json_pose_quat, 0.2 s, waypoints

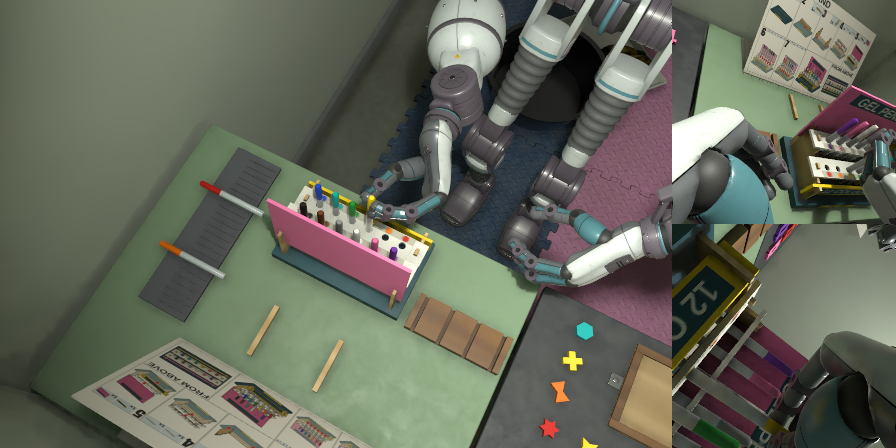R 551 -144 192, 87 -48 12, 48 88 2, 6, tips 22 45 153, 30 70 155, 6 72 155. L 441 86 163, -13 -88 -47, -95 -3 31, 40, tips 21 -28 153, 30 -88 155, 6 -88 154. Camera 927 46 1147, -30 -22 -93, -57 82 -1
{"right": {"position": [0.551, -0.144, 0.192], "rotation": [0.725, 0.173, 0.642, -0.177], "gripper": 0.006, "thumb": [0.022, 0.045, 0.153], "index": [0.030, 0.070, 0.155], "middle": [0.006, 0.072, 0.155]}, "left": {"position": [0.441, 0.086, 0.163], "rotation": [0.445, 0.669, -0.535, 0.262], "gripper": 0.040, "thumb": [0.021, -0.028, 0.153], "index": [0.030, -0.088, 0.155], "middle": [0.006, -0.088, 0.154]}}

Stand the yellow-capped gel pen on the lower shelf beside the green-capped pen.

{"right": {"position": [0.552, -0.144, 0.192], "rotation": [0.726, 0.173, 0.642, -0.176], "gripper": 0.000, "thumb": [0.026, 0.069, 0.144], "index": [0.029, 0.052, 0.148], "middle": [0.007, 0.064, 0.150]}, "left": {"thumb": [0.021, -0.027, 0.153]}}
